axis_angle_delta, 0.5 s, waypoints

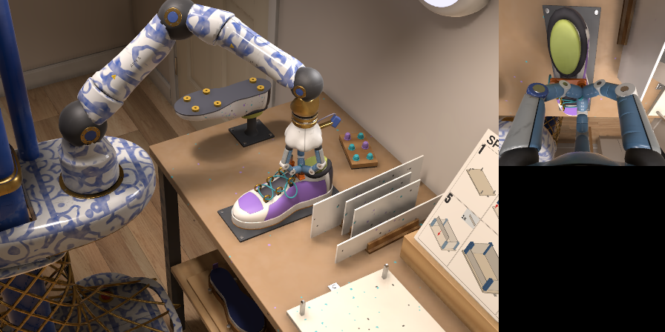R 510 -259 126, 2 0 -100, -42 -91 -1, 1, tips 0 -7 132, 7 4 132, -8 5 132. Base. Camera -218 -1453 1313, 34 69 -65, 90 -43 2

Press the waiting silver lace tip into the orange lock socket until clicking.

position: -0.1 0.0 -0.3; rotation: 0.46 0.89 -0.05 0.5; gripper: 0.0; thumb: 0.0 0.7 -0.6; index: -1.1 -0.6 -1.0; middle: 1.0 -0.7 -1.0
